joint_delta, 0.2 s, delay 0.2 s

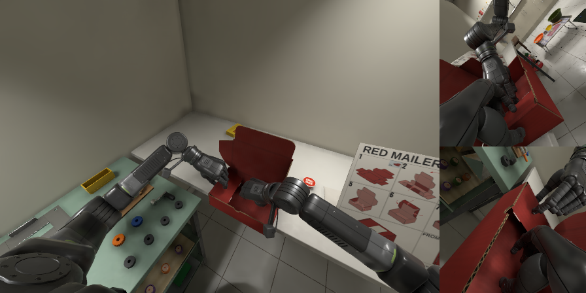R joints 56 21 -72 102 44 -59 -12, 451 58 838, 35 -5 -93, 16 99 1, 28, tips 14 16 125, 15 75 126, 6 43 74, -10 40 66, -22 39 59. L joints 32 41 -22 96 98 -82 -76, 439 180 885, 17 -32 -93, 17 94 -29, 17, tips 15 -21 124, 16 -63 123, 7 -43 71, -10 -40 64, -21 -39 57. Torso joints 291. Base. Head 22 38. Camera 90 35 1392, 71 30 -64, 38 -93 -1

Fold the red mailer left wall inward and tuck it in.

R491501496489499511496485t506507499i500503500m500500500r500501499l501500499 L560502413557361477591501t500500500i500496501m500500500r500500500l500500500 B500500500
